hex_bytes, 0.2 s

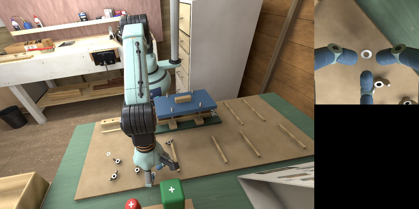R -68 492 265, 0 100 0, -90 0 -43, 27, tips 0 -21 133, 19 11 133, -18 11 133. Base. Camera 522, -7 61 79, 99 11 0

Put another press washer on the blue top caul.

7FB804805800800800CFE800800800800800800800800800800800800
